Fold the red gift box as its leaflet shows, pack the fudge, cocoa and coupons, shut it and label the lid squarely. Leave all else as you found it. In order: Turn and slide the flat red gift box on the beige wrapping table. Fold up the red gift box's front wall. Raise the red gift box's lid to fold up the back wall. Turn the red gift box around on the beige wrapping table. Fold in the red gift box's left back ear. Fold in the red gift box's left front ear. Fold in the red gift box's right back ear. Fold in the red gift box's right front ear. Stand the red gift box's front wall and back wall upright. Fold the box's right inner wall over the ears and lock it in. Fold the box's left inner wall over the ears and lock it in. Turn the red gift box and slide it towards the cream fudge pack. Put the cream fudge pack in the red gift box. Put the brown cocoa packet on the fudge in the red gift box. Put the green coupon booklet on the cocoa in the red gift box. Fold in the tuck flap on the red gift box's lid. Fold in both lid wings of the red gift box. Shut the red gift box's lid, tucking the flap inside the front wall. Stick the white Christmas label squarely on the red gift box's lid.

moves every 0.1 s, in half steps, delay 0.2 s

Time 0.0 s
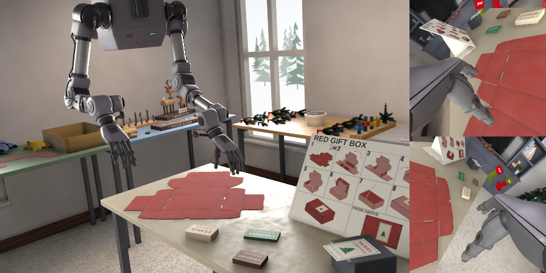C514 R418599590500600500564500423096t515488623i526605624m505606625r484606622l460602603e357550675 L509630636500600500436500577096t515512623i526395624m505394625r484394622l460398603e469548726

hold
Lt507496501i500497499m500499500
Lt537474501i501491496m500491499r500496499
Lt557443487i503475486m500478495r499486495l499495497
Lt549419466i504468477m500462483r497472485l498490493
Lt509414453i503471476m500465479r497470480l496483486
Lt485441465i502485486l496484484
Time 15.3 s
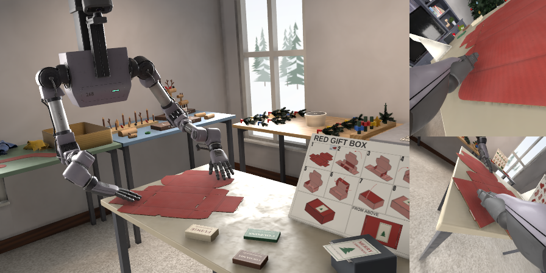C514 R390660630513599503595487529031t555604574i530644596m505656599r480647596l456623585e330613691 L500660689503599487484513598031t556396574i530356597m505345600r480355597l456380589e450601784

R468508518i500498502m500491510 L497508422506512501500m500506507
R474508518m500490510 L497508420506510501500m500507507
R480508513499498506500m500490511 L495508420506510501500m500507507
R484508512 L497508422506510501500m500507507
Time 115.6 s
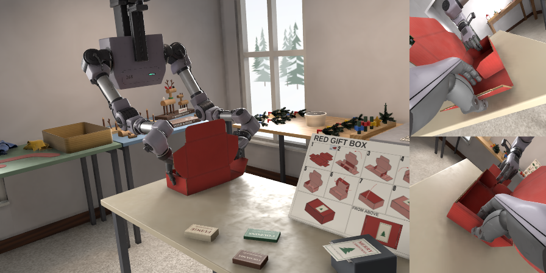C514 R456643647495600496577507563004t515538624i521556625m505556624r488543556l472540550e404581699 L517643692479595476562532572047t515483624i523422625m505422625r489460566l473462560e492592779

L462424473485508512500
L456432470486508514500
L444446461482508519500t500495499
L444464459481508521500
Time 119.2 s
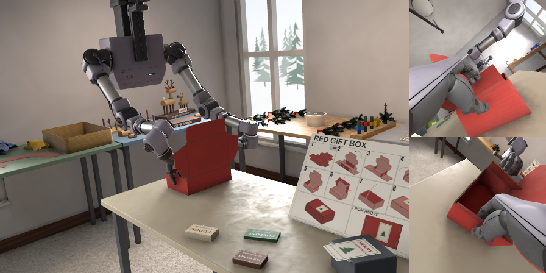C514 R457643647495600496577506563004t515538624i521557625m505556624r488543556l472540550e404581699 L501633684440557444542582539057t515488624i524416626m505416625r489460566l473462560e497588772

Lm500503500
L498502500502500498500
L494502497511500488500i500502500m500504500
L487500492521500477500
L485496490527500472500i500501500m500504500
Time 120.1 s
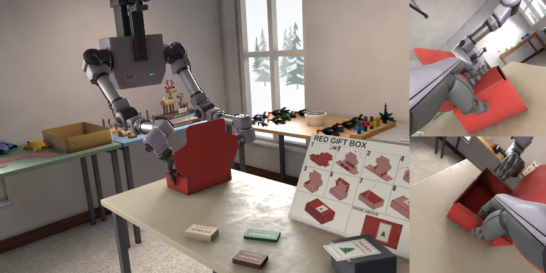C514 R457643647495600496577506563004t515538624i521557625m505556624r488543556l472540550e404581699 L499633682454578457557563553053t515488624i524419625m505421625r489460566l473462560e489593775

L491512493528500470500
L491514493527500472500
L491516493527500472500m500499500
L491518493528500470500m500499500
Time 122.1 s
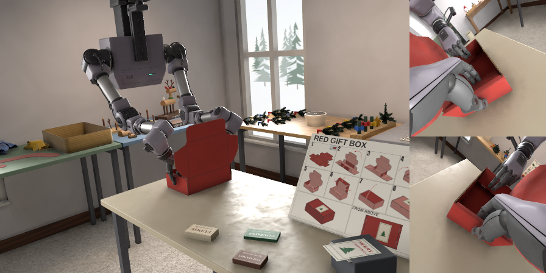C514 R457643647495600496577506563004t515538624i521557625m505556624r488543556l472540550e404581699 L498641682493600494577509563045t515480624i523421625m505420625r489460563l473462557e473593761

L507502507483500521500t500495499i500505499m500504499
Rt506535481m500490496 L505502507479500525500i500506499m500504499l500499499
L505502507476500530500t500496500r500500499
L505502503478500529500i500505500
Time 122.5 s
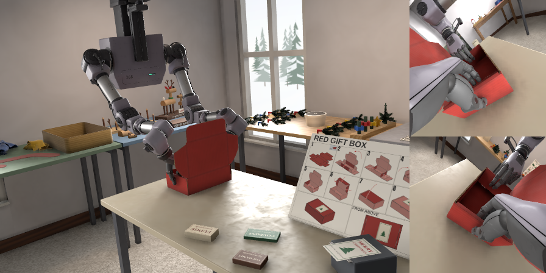C514 R457643647495600496577506563004t515538624i521557625m505556624r488543556l472540550e404581699 L499641683479596482575527561038t515477624i523424625m505423625r488459561l473462555e480593766

L502500502484498518500t501496500
L500500500t501495499m500502500
Lt500494499i500505499m500502500
hold
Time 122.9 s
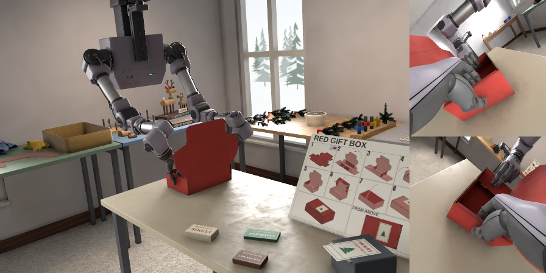C514 R457643647495600496577506563004t515538624i521557625m505556624r488543556l472540550e404581699 L499641683467590472570543557038t515478624i523425625m505425625r488459560l473461555e485593770

hold
L498502500
hold
L498504500
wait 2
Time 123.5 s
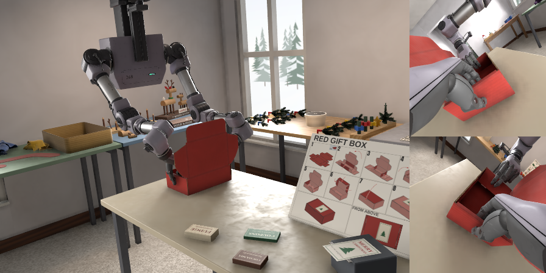C514 R457643647495600496577506563004t515538624i521557625m505556624r488543556l472540550e404581699 L499641683467590472569543557037t515477624i523426625m505425625r488459560l473461555e485593770

L494506497511500488500t501495499i500504500
L491506493521500477500r500500501l500501501
L489506493524500470500m500502500
L489506495526500468500m500502500r500500502
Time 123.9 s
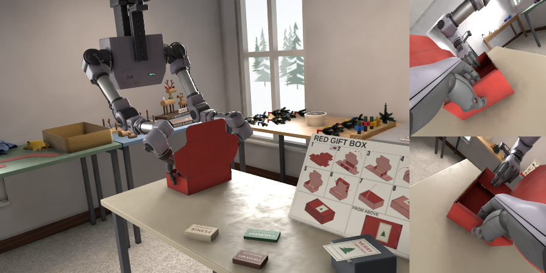C514 R457643647495600496577506563004t515538624i521557625m505556624r488543556l472540550e404581699 L499641683472593476572536560034t515476624i523427625m505426625r488459560l473461555e482593768

L489508495526500470500t500494499i500504499m500503499
L491510495526500470500t501492499i500504499m500503499
L494514497526500470500t501491499m500503500r500500499
L492514497525500472500t501490498i500503500m500503500
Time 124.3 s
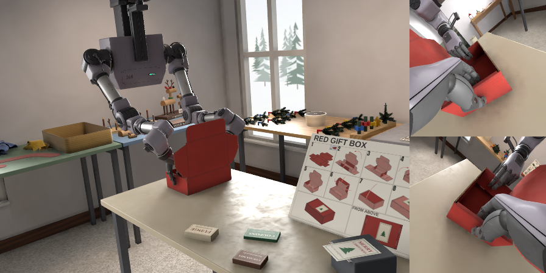C514 R457643647495600496577506563004t515538624i521557625m505556624r488543556l472540550e404581699 L499642682493600494577509564031t515475623i523430625m505429624r489459562l473462556e472592760

L494510499516500482500t501489498i500504500m500503500
L496508501t501488497i500504499m500503499l500499499
L498506502t501486497i500504500m500503500r500500499
L498506502t501485496i500504499m500504499
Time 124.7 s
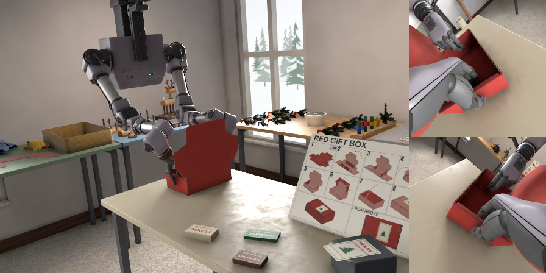C514 R457643647495600496577507563004t515538624i521557625m505556624r488543556l472540550e404581699 L499644682510599507576488564025t515473623i522433624m505432624r489459561l473462556e466591755

L498506502t501485496i500505499m500504499l500500499
L498506502t501483496i500506499m500505499r500500499
Lt501482495
Lt502481495i500506499m500505499
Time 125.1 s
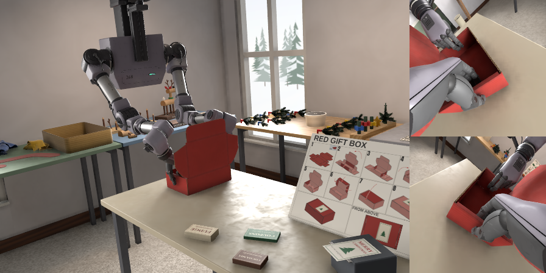C514 R457643647495600496577506563004t515538624i521557625m505556624r488543556l472540550e404581699 L499644682510599508576487563021t515471623i522435624m505434624r488458560l473461554e466591755

L498506502t502481494i500507498m500506498r500500499l500500499
Lt502480494i500508498
Lt502479493m500508497
L499502504495500507500t502478493i500509498
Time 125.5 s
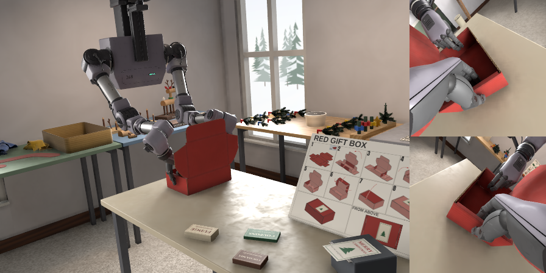C514 R457643647495600496577506563004t515538624i521557625m505556624r488543556l472540550e404581699 L499644683510599507576488564021t515470623i522435625m505434624r488458559l473461553e467591755

L501498506490500514500t502477492i500509497m500509496r500500499l500499499
L503496506488500516500
L503494504486500518500t503475491i499513496m500512496r500499499
L505494503486500518500t504474490i499513496m500511496
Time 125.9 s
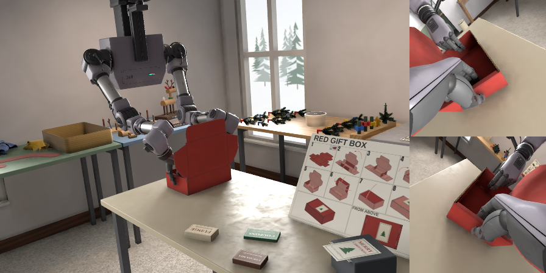C514 R457643647495600496577506563004t515538624i521557625m505556624r488543556l472540550e404581699 L500644683503600502577497564018t514468623i522436624m505435623r488458558l472460553e470592758

L505496505486500516500t504472489i499513496m500511496
L505496505486500516500t504472488i499514496m500513495r500500499l500500499
L507496505486500518500t504471487i499515495
L507498505486500518500t504470487m500514494
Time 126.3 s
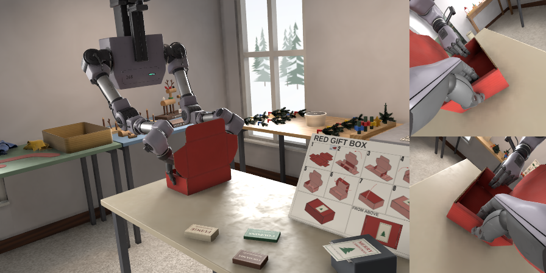C514 R457643647495600496577506563004t515538624i521557625m505556624r488543556l472540550e404581699 L500643684491599492577512563016t515467623i522437625m505436624r488457557l472460552e476593763

L505498505486500516500
L505498505488498516500
L506498503488498516500
L505500505488500516500i499516494m500515492r500500499l500499499
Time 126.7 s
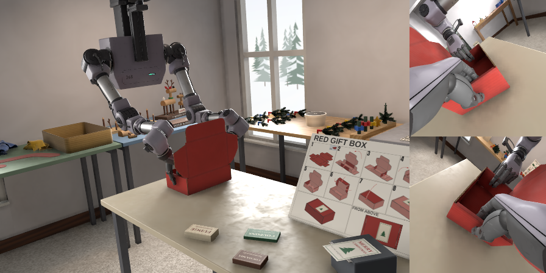C514 R457643647495600496577506563004t515538624i521557625m505556624r488543556l472540550e404581699 L500642684481597483575525561015t514466623i522437625m505436625r488457557l472460551e480593766

L505498505488500516500
hold
hold
hold
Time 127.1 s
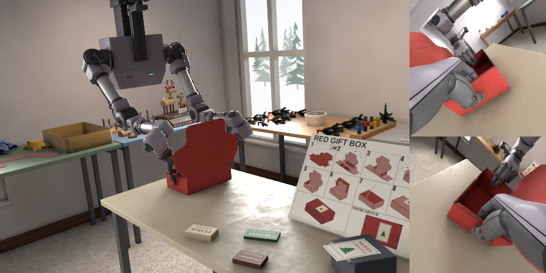C514 R457643647495600496577506563004t515538624i521557625m505557624r488543556l472540550e404581699 L501642684471593476572538559015t514466623i522437625m505436625r488456557l472459551e485593770

L495500497509500491500t504477491i499512496m500512494
L489500493517500479500t501492498i500504499m500504498
L485500490523498473500t500501500i500499500m500499500r500500501
L482502488525498472500
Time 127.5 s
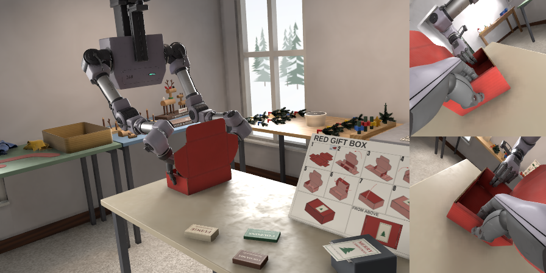C514 R457643647495600496577506563004t515538624i521557625m505556624r488543556l472540550e404581699 L500642684479596481574528561015t514467624i522437625m505437624r488457556l472459551e481593767

L485504490525500472500t500499499i500498500
L489510493525500472500i500499500m500498500
L491514493525500472500t501498499i500497500m500497500
L489514493523500473500t501502499i501494500m500494500r500501502l500501502
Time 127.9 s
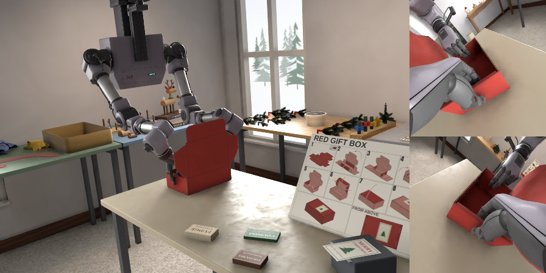C514 R457643647495600496577506563004t515538624i521557625m505556624r488543556l472540550e404581699 L499643683499600498577502564023t514473624i522435625m505434625r488457557l472459551e471592759

L492510497514502482500t501502500i501494500m500493501r500502505l501502505
Lt501501500i500495500r500503507l501503506
Li500499500m500498500r500502507l500502507
L498502500502500500500t501494499i500504500m500504499r500501503l500500504
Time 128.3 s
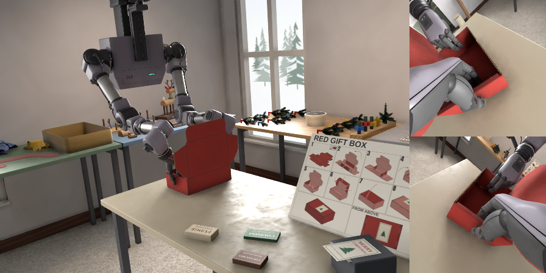C514 R457643647495600496577506563004t515538624i521557625m505556624r488543556l472540550e404581699 L498645682511599508576486563035t514477624i523428625m505427625r489459562l473462555e465591754

Lt501489498i499507499m500508498r500500498l500499499
Lt502482496i499510498m500510498
Rt506536480i499486494 Lt502482496m500507498r500500497
Lt501486497i500504499m500503499r500500497l500500498
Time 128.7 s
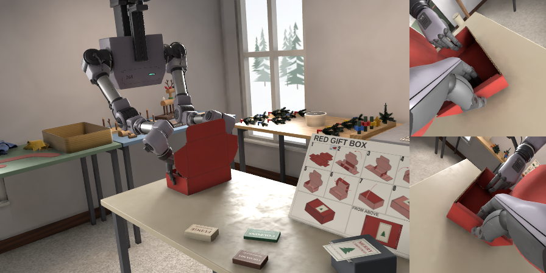C514 R457643647495600496577506563004t515538624i521557625m505556624r488543556l472540550e404581699 L498645682511599509576485563027t514474624i522433624m505433624r489460563l473462557e465591754

Lt501491498i500499500m500499500r500500497l500500498
Lt501489498m500499501l500500498
L498500500t502479494i500505499m500504499r500499497l500499498
Lt504468487i499512497m500511496l500499498
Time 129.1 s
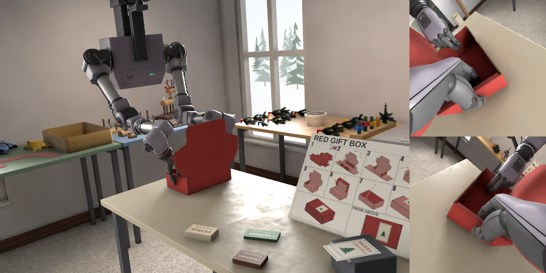C514 R457643647495600496577506563004t515538624i521557625m505556624r488543556l472540550e404581699 L498645683512599509576485563025t514474624i522434624m505434624r489459560l473462555e465591754

L498502500498500502500t504468487i499512497r500499498l500499498
L498502500t504467486i499514496m500514495r500499498l500499498
L498500500
L498500500498498502500
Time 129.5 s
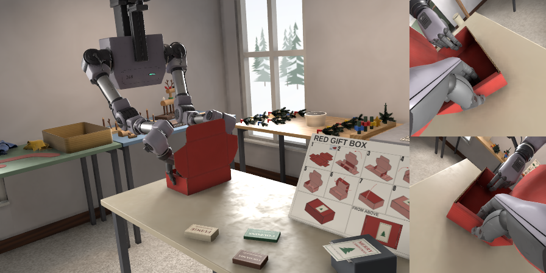C514 R457643647495600496577507563004t515538624i521557625m505556624r488543556l472540550e404581699 L499645683511599509577486563019t514470623i522437624m505435624r488457557l472460552e466591754

L498500500i499511496
L500500500498500502500
L500496502493500507500
L503494504488500514500
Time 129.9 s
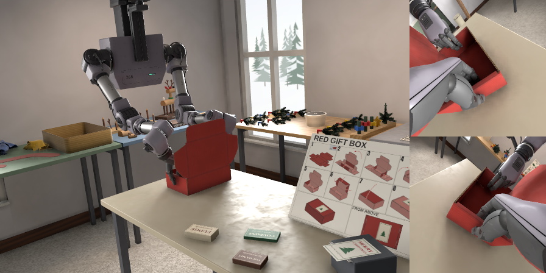C514 R457643647495600496577507563004t515538624i521557625m505557624r488543556l472540550e404581699 L499645683510599508577487563016t514469623i522439624m505438623r488456556l472460551e466591755

L505494503486498518500
L505492503486498518500m500508496
L505492503486498518500t504468486i499508498
L505494505486500518500
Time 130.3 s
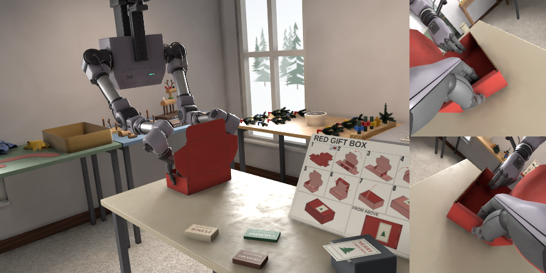C514 R457643647495600496577506563004t515538624i521557625m505557624r488543556l472540550e404581699 L499644683500600499577501564014t514469623i522440623m505440623r488456556l472460551e471593759

L505496505487498520500t504465485i499511497m500510497
L507496505487498520500i499512496
L505498505487498520500m500511496
L505498505487498520500
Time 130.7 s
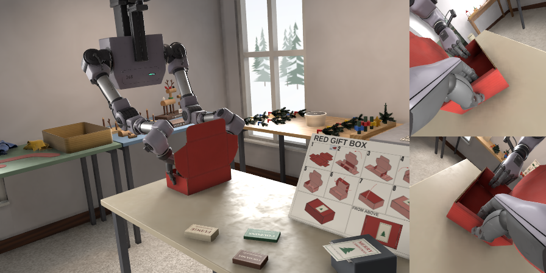C514 R457643647495600496577506563004t515538624i521557625m505557624r488543556l472540550e404581699 L500643684489599489576516563013t513468624i522440624m505440624r488456556l472460551e476593764

L505500505486498518500m500511494
L505500505486500518500
L505500505487500520500
L505500503488498518500
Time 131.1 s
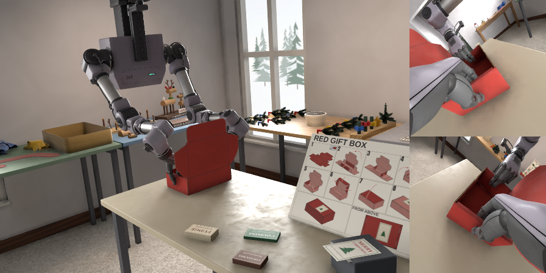C514 R457643647495600496577506563004t515538624i521557625m505557624r488543556l472540550e404581699 L500643684479596481574529561013t513468624i522440624m505440624r488456557l472460551e480593768

L503500504493498511500
hold
hold
L502500502493500511500
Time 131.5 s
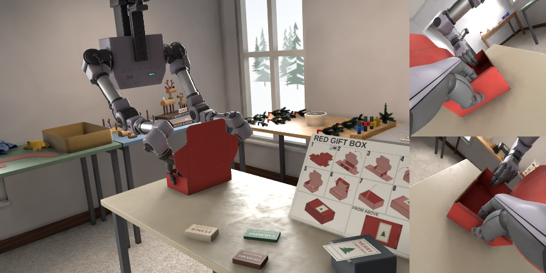C514 R457643647495600496577506563004t515539624i521557625m505557624r488543556l472540550e404581699 L500643684471592474571539558013t513468624i522440625m505439625r488456558l472460551e485593770

L505500503488500518500
L505502503487498520500
L503502504486500518500
L500502502488500516500
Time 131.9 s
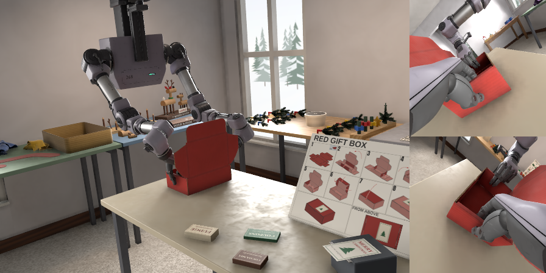C514 R457643647495600496577506563004t515539624i521557625m505557624r488543556l472540550e404581699 L501643684464587468568548556013t513467624i522439625m505439625r488456558l472460551e488592771

L500502502492500515500t506468485i499514494m500514492
L500500502492500515500
L500500502492500513500
L500500502492500513500
